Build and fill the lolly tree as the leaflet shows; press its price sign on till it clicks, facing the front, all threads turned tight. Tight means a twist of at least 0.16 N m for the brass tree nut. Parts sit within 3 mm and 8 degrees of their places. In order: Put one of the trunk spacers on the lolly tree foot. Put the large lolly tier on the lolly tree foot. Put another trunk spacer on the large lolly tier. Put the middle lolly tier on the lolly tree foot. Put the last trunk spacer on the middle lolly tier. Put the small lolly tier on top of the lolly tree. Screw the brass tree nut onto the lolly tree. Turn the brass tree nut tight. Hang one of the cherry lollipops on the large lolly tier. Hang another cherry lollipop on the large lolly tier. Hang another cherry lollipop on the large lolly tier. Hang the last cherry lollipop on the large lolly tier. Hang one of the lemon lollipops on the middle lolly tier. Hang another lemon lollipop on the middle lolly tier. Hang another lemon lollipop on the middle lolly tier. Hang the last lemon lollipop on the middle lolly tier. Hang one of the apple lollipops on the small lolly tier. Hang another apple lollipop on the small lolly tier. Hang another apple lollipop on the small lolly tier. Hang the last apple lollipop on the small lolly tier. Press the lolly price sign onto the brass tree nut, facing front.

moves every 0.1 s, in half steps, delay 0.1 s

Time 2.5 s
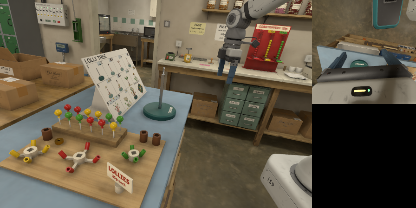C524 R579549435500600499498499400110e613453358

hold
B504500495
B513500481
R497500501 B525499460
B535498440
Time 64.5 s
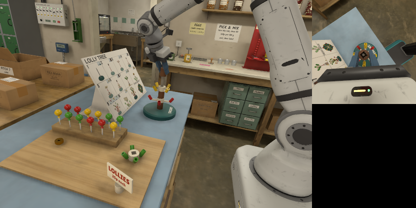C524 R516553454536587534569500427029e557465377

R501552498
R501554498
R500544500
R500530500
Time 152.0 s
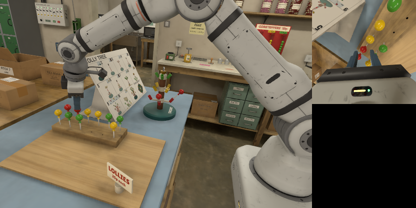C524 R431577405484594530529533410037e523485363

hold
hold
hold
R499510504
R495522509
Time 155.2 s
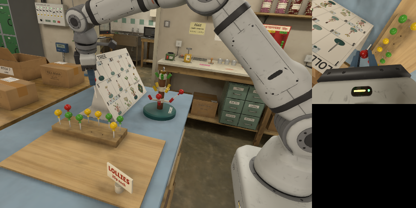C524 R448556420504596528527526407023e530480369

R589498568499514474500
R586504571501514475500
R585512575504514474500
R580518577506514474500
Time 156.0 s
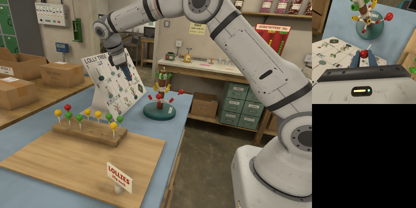C524 R479560449542587527518522404023e530487384

R539518555503506486500
R530516544
R519512529501502496500
R511506515
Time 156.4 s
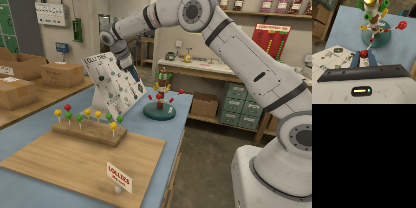C524 R486564459548583527516522404023e530492390

R504502506
hold
R500500500
hold
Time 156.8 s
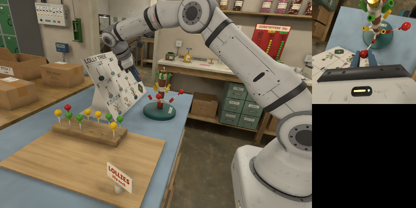C524 R486564459548583527516522404023e530492390

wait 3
R505506498
R508512497500498500500
R513520494501498498500
R515522493
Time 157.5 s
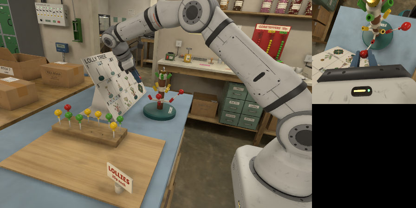C524 R487566459548583528517522404023e531491390

R515522495
R516518498
R516520498
R516522498
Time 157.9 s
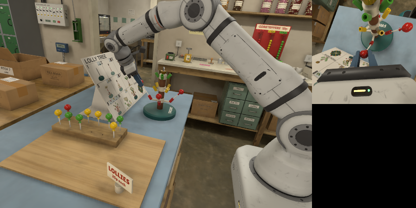C524 R490570458549583528517522404023e532490389

R513520499
R509514499
R507508498
R503502499
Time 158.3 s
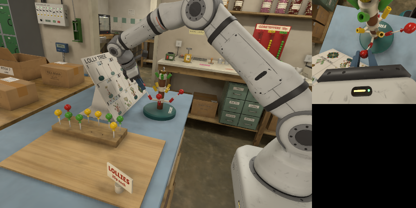C524 R492573458549583528517522404023e532489390

hold
hold
R500500500500500500514
hold
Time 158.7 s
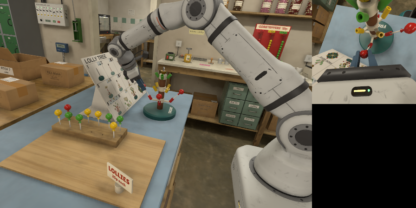C524 R493574458549583528517522404023e532489390

hold
hold
hold
hold
R495490496
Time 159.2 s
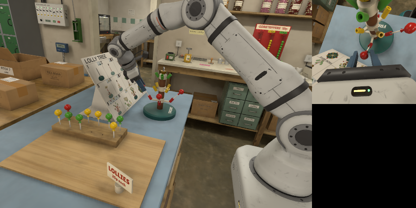C524 R493574458549583528517522404037e532489390

R490482492
R477464483499498502500
R465454469500498504500
R451450449498494510500
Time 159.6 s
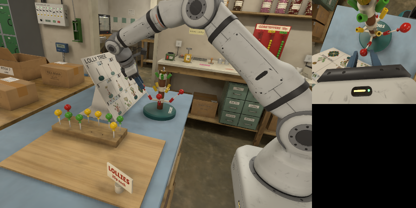C524 R488568455547583528518522404037e532488387

R443458431499492515500
R439470419497490518500
R437480414498490523500
R434492410498490523500
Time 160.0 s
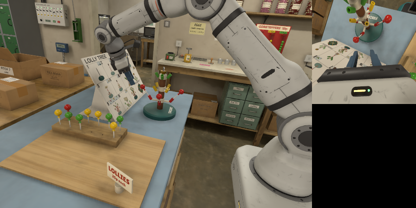C524 R476561440535589530521524405037e532482378

R431498412498488523500
R426504414498488523500
R422506419497488525500
R415510425497488525500
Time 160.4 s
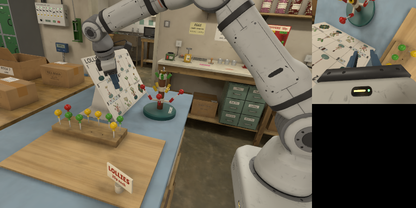C524 R462562422518593531525526407037e532478369

R411514432497488525500
R404522442497488525500
R401526451497488525500
R401530467498488523500
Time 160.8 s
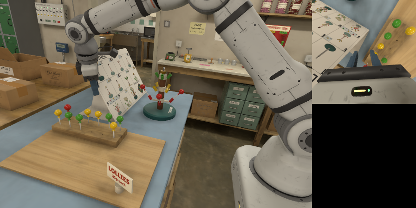C524 R443566410500595531528529409037e527482364

R405532479498490521500
R418534490499490519500
R430532499501492515500
R448530506500494511500
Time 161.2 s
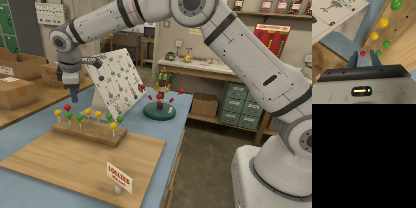C524 R426572407487595530530532410037e519490364

R460526508502498507500
R476520508
R485512505
hold
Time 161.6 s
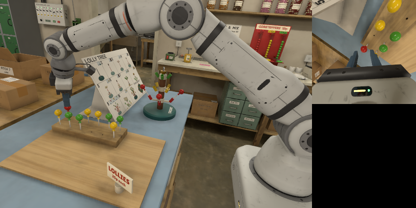C524 R420576409484594530530534411037e515496365

hold
hold
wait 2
R499510504
R497522507
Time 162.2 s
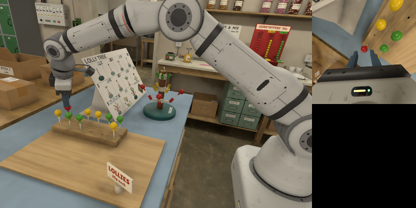C524 R420577409484594530530534411037e515496366

R496538511
R493542512
R496536511
R495524509
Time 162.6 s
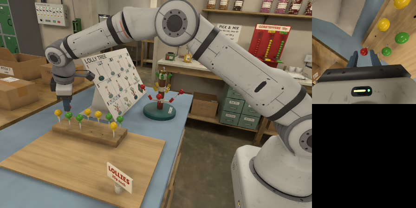C524 R419584411484594530530534411037e513501367

R499510504499498502500
hold
hold
R500500500500500500463
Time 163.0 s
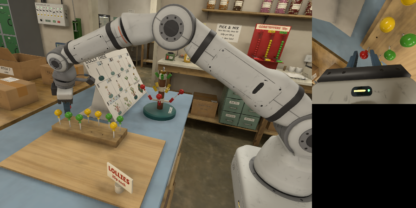C524 R419586412483594530530534411037e512501368

hold
hold
hold
hold
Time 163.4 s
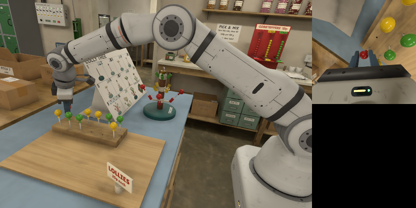C524 R418586412483594530530534411024e512502368

hold
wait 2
R500490500
R500478500
R502458501
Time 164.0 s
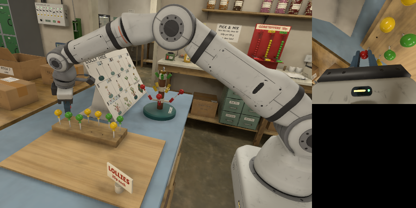C524 R418586412483594530530534411023e512501368

R506442500
R522428500
R540420500
R563420503
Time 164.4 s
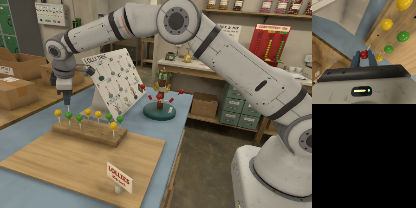C524 R421573412483594530530534411023e518493367

R579426507498500499500
R589434515494502500500
R593440525489502500500
R593444536486500503500
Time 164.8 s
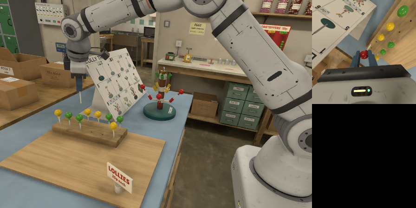C524 R436559414482594528529532410023e532477366

R591448543486500503500
R587452552485500505500
R584460560483502504500
R581464569483500504500
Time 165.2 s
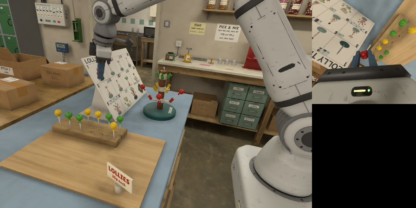C524 R454549422479596518529524407023e547468370

R578470575483500504500
R575474578483500504500
R574480580483502504500
R573486584484500502500
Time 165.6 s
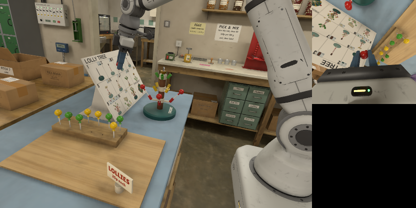C524 R470543437476597507528514405023e555466377

R572494585484500502500
R572500587484500502500
R572506585484502502500
R571514583484500502500
